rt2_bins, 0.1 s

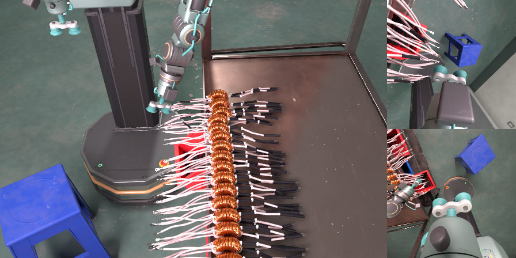R 459 5 370, 0 0 -100, 0 -100 0, 40. L 471 214 100, 25 -36 -90, 33 -84 43, 40. Camera 1309 352 847, -71 -3 -70, 0 100 -4

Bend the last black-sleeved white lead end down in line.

0 128 128 128 128 128 128 0 132 131 133 117 121 129 0
